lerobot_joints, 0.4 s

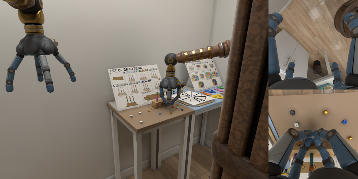R joints 53 31 -105 86 30 -79 -2, 528 -107 848, 0 0 -100, 64 77 0, 8, tips 0 -15 179, 13 0 179, 0 13 179, -15 0 178. L joints 107 61 -106 114 57 -89 117, 420 572 1090, 0 0 -100, 26 -97 0, 195, tips 0 110 179, 110 0 179, 0 -110 179, -110 0 179. Torso joints 658. Base. Camera -261 470 1225, 89 -37 -28, -39 -92 -2
{"right_j1.pos": 53.1, "right_j2.pos": 30.9, "right_j3.pos": -105.4, "right_j4.pos": 86.2, "right_j5.pos": 30.2, "right_j6.pos": -78.7, "right_j7.pos": -1.6, "right_grip.pos": 4, "right_thumb_x.pos": 0.0, "right_thumb_y.pos": -14.6, "right_thumb_z.pos": 178.8, "right_index_x.pos": 12.5, "right_index_y.pos": -0.3, "right_index_z.pos": 178.6, "right_middle_x.pos": 0.1, "right_middle_y.pos": 12.8, "right_middle_z.pos": 178.6, "right_ring_x.pos": -15.0, "right_ring_y.pos": -0.5, "right_ring_z.pos": 178.3, "left_j1.pos": 106.8, "left_j2.pos": 60.9, "left_j3.pos": -106.3, "left_j4.pos": 114.1, "left_j5.pos": 56.9, "left_j6.pos": -88.5, "left_j7.pos": 117.2, "left_grip.pos": 100, "left_thumb_x.pos": 0.0, "left_thumb_y.pos": 109.7, "left_thumb_z.pos": 178.8, "left_index_x.pos": 109.8, "left_index_y.pos": 0.0, "left_index_z.pos": 178.8, "left_middle_x.pos": 0.0, "left_middle_y.pos": -109.8, "left_middle_z.pos": 178.8, "left_ring_x.pos": -109.8, "left_ring_y.pos": 0.0, "left_ring_z.pos": 178.8, "t1.pos": 658.0, "forward.pos": 0.0, "left.pos": 0.0, "turn_left.pos": 0.0}

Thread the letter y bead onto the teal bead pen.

{"right_j1.pos": 55.0, "right_j2.pos": 33.0, "right_j3.pos": -103.3, "right_j4.pos": 96.7, "right_j5.pos": 32.3, "right_j6.pos": -88.1, "right_j7.pos": 2.8, "right_grip.pos": 0, "right_thumb_x.pos": 0.0, "right_thumb_y.pos": -10.1, "right_thumb_z.pos": 176.6, "right_index_x.pos": 6.5, "right_index_y.pos": -0.3, "right_index_z.pos": 174.6, "right_middle_x.pos": 0.2, "right_middle_y.pos": 5.4, "right_middle_z.pos": 174.8, "right_ring_x.pos": -8.4, "right_ring_y.pos": -0.4, "right_ring_z.pos": 174.8, "left_j1.pos": 106.8, "left_j2.pos": 60.9, "left_j3.pos": -106.4, "left_j4.pos": 114.0, "left_j5.pos": 56.9, "left_j6.pos": -88.5, "left_j7.pos": 117.1, "left_grip.pos": 100, "left_thumb_x.pos": 0.0, "left_thumb_y.pos": 109.7, "left_thumb_z.pos": 178.8, "left_index_x.pos": 109.8, "left_index_y.pos": 0.0, "left_index_z.pos": 178.8, "left_middle_x.pos": 0.0, "left_middle_y.pos": -109.8, "left_middle_z.pos": 178.8, "left_ring_x.pos": -109.8, "left_ring_y.pos": 0.0, "left_ring_z.pos": 178.8, "t1.pos": 658.4, "forward.pos": 0.0, "left.pos": 0.0, "turn_left.pos": 0.0}
